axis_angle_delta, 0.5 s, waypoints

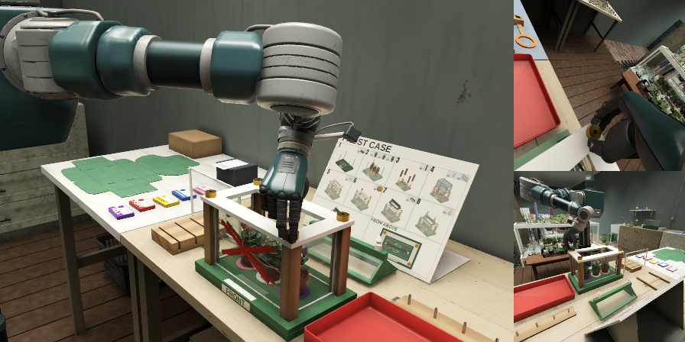R 393 -305 213, 0 0 -100, -84 -54 0, 17, tips 16 28 124, 24 61 126, 6 59 125, -10 41 58, -21 40 53. Base. Camera -129 -849 565, 60 74 -30, 78 -63 1

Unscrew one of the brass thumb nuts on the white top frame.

position: 0.2 -0.2 0.1; rotation: -0.01 -0.01 1.00 65.3; gripper: 0.3; thumb: -0.1 1.0 -0.2; index: -0.1 -0.8 -0.3; middle: 0.0 -0.6 -0.3; ring: -0.1 0.3 -0.2; little: 0.0 0.1 -0.2
base: 0.0 0.0 0.0
